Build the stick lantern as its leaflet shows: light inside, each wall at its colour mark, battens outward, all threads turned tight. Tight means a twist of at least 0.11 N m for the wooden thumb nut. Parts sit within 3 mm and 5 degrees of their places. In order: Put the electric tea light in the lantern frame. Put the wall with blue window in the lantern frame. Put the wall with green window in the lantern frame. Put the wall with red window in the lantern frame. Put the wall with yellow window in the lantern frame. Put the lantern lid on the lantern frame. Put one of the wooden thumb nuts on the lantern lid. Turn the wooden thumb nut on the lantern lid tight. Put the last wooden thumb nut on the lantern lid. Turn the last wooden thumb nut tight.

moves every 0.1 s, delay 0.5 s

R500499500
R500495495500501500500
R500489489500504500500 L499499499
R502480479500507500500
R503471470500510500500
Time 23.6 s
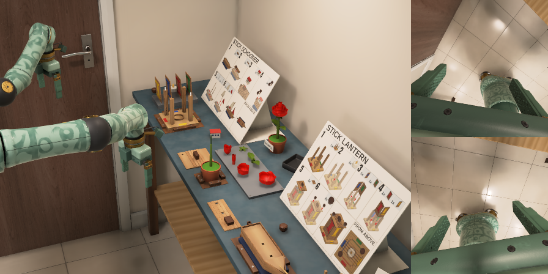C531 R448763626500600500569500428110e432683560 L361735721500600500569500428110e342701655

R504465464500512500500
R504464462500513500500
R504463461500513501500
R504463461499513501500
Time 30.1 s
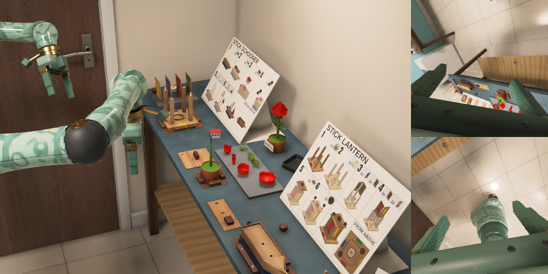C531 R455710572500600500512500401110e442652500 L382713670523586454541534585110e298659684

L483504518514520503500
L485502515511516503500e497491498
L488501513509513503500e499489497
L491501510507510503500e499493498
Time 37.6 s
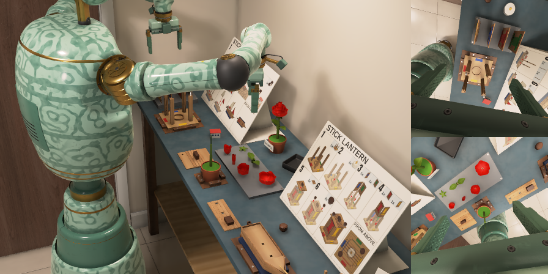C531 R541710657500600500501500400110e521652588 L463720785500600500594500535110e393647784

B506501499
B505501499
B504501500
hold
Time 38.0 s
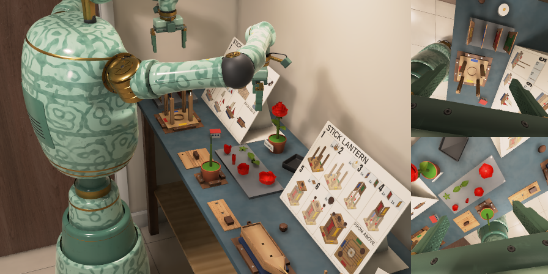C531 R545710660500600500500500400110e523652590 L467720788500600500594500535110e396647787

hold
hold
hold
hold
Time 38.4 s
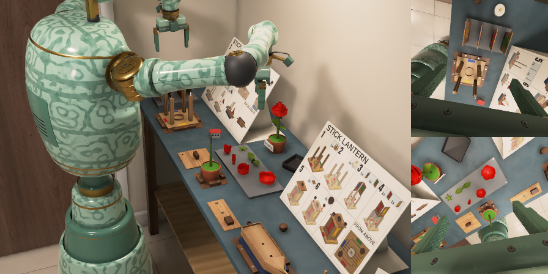C531 R546710661500600500500500400110e525652592 L469720790500600500594500534110e398647789

hold
R500502500 L500502500
R500509500e502513500 L500509500e499515504
R500517500e504525499 L500517500e499529507
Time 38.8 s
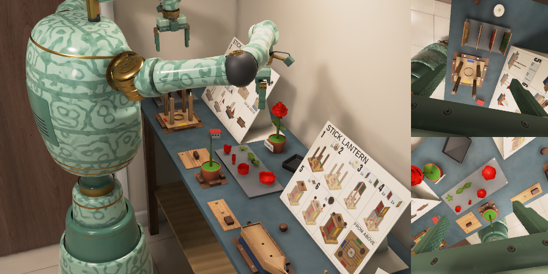C531 R546710661500600500500500400110e525652592 L469720790500600500594500534110e398647789

R500525500e506533499 L500525500e499536508
R501527501e506532499 L501527501e499534507
R499527500e505531499 L499528500e500534507
R499523499e505530499 L499523499e499532507
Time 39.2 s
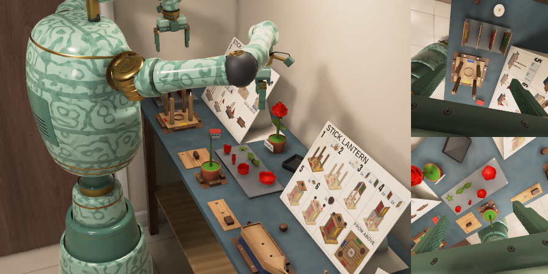C531 R546712662500600500500500400110e525654592 L469722790500600500594500534110e398649790

R499519499e505529499 L499519499e499531507
R499515499e504527499 L499515499e499529506
Re503518499 Le499520503
hold
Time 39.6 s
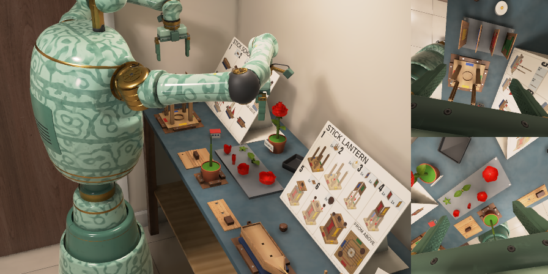C531 R547723662500600500500500400110e528668592 L469734790500600500594500534110e398664793

hold
hold
hold
L499501509500500500489
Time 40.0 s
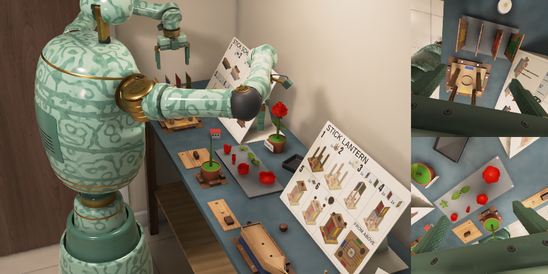C531 R547730661500600500500500400110e529679591 L469740790500600500594500534110e397676796

L498501518500500500462
L497504530
L496510539500499500485
L496518542
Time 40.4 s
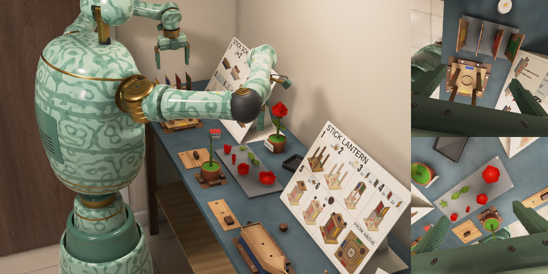C531 R546730661500600500500500400110e529679591 L469740790500600500594500534110e397676796

L497524542
L497529538
L497533535501500500500
L498536531
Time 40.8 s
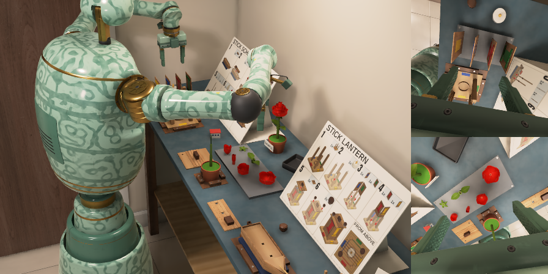C531 R546730661500600500500500400110e529679591 L468742802500600499594500535060e396677796

L499536527501499500500
L499529520
L499520513
L499510507
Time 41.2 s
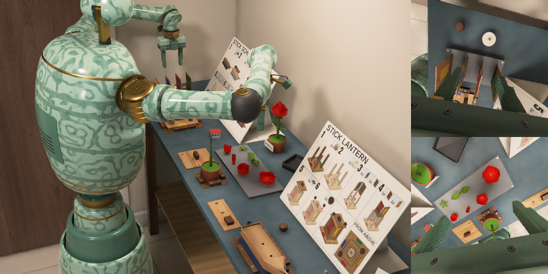C531 R546730661500600500500500400110e529679591 L466756820500600499594501535060e399683797

hold
hold
hold
L500507500
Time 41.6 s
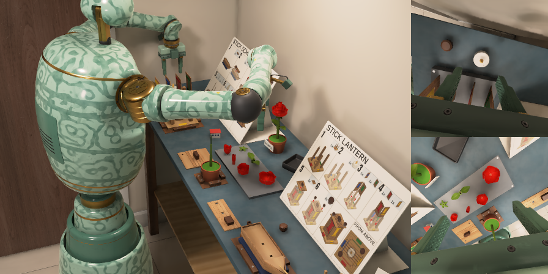C531 R546730662500600500500500400110e529679591 L466766827500600499593501536060e404690796

L500516500
L501524499
L500528499
L500526500
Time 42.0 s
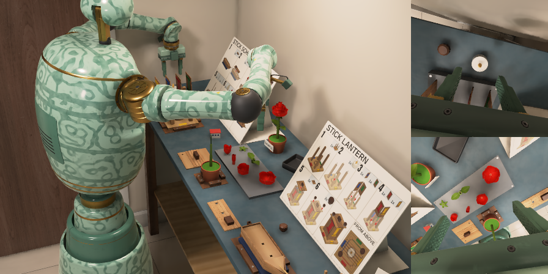C531 R546730661500600500500500400110e529679591 L466767828500600500593500536060e404691796

L500520500
L500515500
L500512499501500500500
L500506499
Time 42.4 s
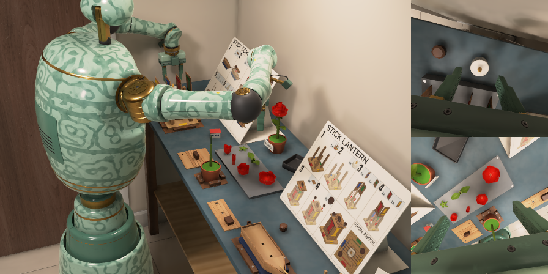C531 R546730661500600500500500400110e529679591 L466776828500600499593501536060e406696795

hold
hold
hold
L500499500500500500460
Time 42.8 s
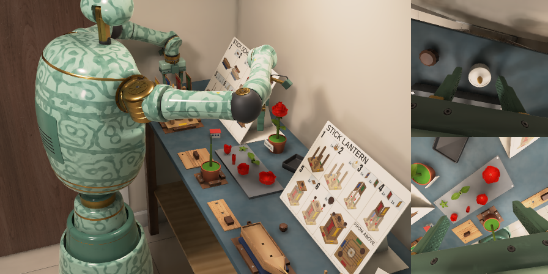C531 R546730661500600500500500400110e529679591 L466784828500600500593500536060e408700794

L500500500500500500460
L500500500500500500460
L499500500500500500490
L499500500500500500490
L499500500500500500490
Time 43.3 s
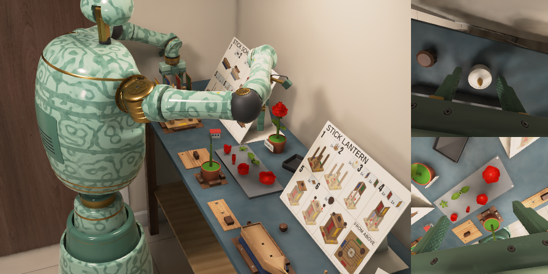C531 R546730661500600500500500400110e529679591 L466784828500600500593500536049e408700794

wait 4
L500490500
L500478500
L500462499
L499451499
L499446499
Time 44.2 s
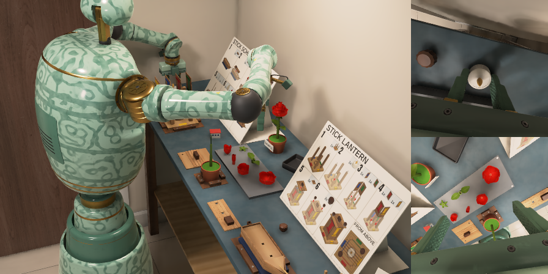C531 R546730661500600500500500400110e529679591 L466784828500600500593500536037e408701794

L500446498499499500500
L501452487499493500500
L502462475500484500500
L504476461500475500500
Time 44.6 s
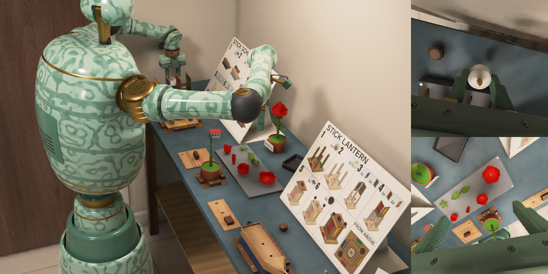C531 R546730661500600500500500400110e529679591 L466770828500600501593500536037e404693796

L506487450499468500500
L506492445498465500500
L506493444499464499500
L506494444499464499500
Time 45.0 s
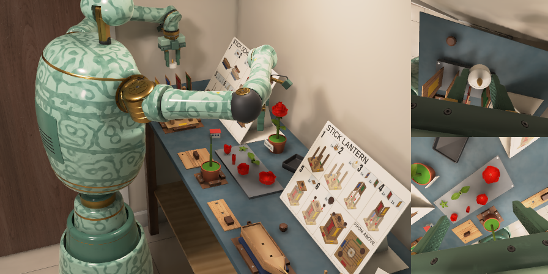C531 R546730661500600500500500400110e529679591 L467751823500600501589499546037e400683796

L506494444498464500500
L506494444498464500500
L506494444499464500500
L506493445499465499500e519498496
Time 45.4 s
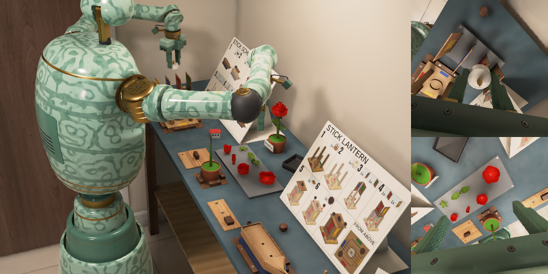C531 R546730661500600500500500400110e529679591 L469746801500600501556499583037e397681796

L506494447499467499500
L505495458499473500500
L503497470499481500500
L501498484499490500500
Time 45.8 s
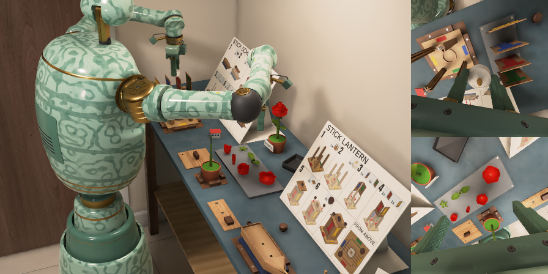C531 R546730661500600500500500400110e529679591 L472743775500600501500499600037e402681796

hold
hold
hold
L500508500
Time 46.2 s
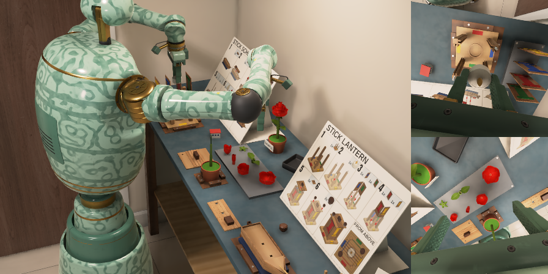C531 R547730661500600500500500400110e529679591 L474741760500600501467499594037e410681794

L499517500
L499523500
L500525501
L500526501
L499526500
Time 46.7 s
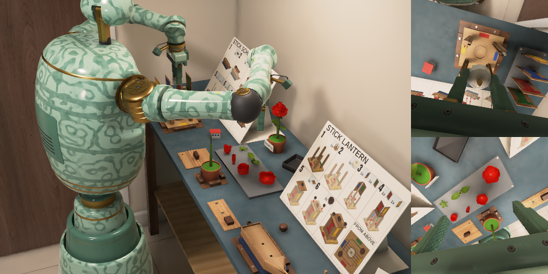C531 R546730661500600500500500400110e529679591 L474742759500600500465500594037e411682794

L499525500
L500525501500500500500
L499526501
L499526500
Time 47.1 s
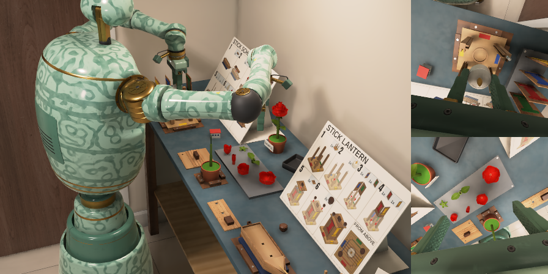C531 R546730661500600500500500400110e529679591 L474752759499600500465500594037e412688794

L500526500499500500500
L500525501
L499523500
L499520500
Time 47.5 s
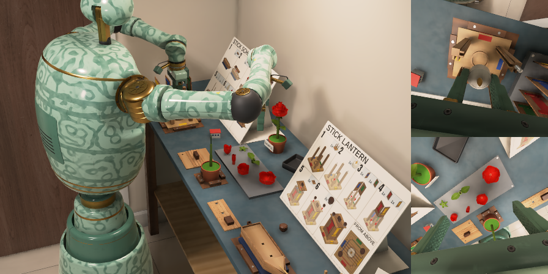C531 R546730661500600500500500400110e529679591 L474763759499600500465500594037e413694794

L500511500
L500503500
hold
hold
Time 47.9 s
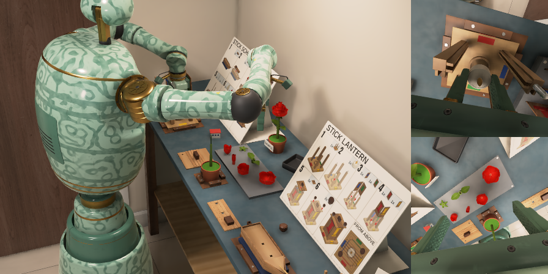C531 R546730661500600500500500400110e529679591 L474774760499600499465500594037e413700793

hold
hold
L500500500
L500502500
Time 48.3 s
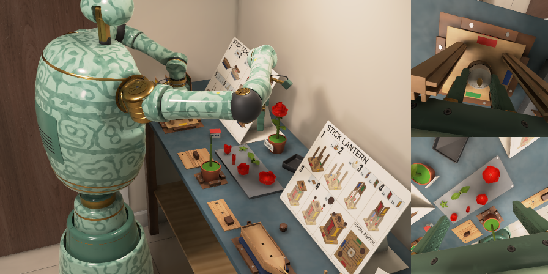C531 R546730661500600500500500400110e529679591 L474778760499600499465500594037e414702793

L500504500
L500504500
L500503499
L500503499
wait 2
